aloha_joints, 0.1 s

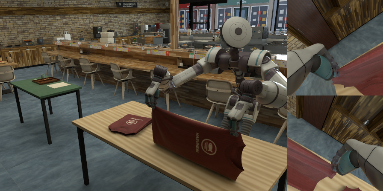R joints 84 31 -37 91 39 -94 32, 868 -209 323, -6 0 -100, 100 -1 -6, 0, tips 23 50 153, 31 67 155, 4 58 153. L joints 88 47 -41 83 54 -81 20, 882 394 322, -6 0 -100, -100 2 6, 0, tips 22 -45 154, 31 -63 155, 6 -65 154. Torso joints 450. Base. Camera 2020 898 909, -66 -69 -30, -71 70 -4
[1.534, 0.819, -0.724, 1.440, 0.942, -1.413, 0.351, 0.00, 0.022, -0.045, 0.154, 0.031, -0.063, 0.155, 0.006, -0.065, 0.154, 1.473, 0.547, -0.645, 1.590, 0.676, -1.637, 0.557, 0.00, 0.023, 0.050, 0.153, 0.031, 0.067, 0.155, 0.004, 0.058, 0.153, 0.450, 0.000, 0.000, 0.000]

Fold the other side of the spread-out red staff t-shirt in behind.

[1.529, 0.813, -0.726, 1.428, 0.936, -1.400, 0.346, 0.00, 0.026, -0.086, 0.135, 0.028, -0.036, 0.142, 0.007, -0.054, 0.148, 1.468, 0.545, -0.647, 1.578, 0.669, -1.621, 0.552, 0.00, 0.027, 0.086, 0.136, 0.029, 0.041, 0.142, 0.007, 0.049, 0.148, 0.450, 0.000, 0.000, 0.000]
